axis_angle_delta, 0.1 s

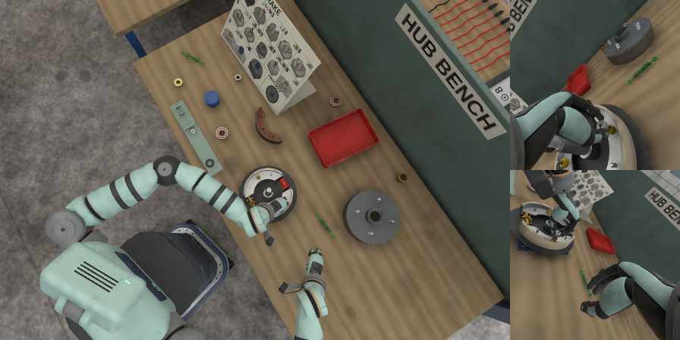R 488 -338 152, 0 0 -100, 94 34 0, 21, tips 12 23 105, 20 57 106, 6 56 105. L 545 -150 95, 1 -1 -100, -99 10 -1, 11, tips 14 -27 104, 21 -51 105, 5 -50 105. Base. Camera 429 -155 1235, 13 13 -98, 69 -72 0

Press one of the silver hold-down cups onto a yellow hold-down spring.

right position: 0.0 0.0 0.0; thumb: 0.0 0.0 0.0; middle: 0.0 0.1 0.1
left position: 0.0 0.1 -0.8; rotation: -0.75 -0.66 0.00 0.4; gripper: 0.0; thumb: 0.2 -1.5 -0.5; index: -0.2 0.9 -0.3; middle: 0.0 0.6 -0.3
base: 0.0 0.0 0.0
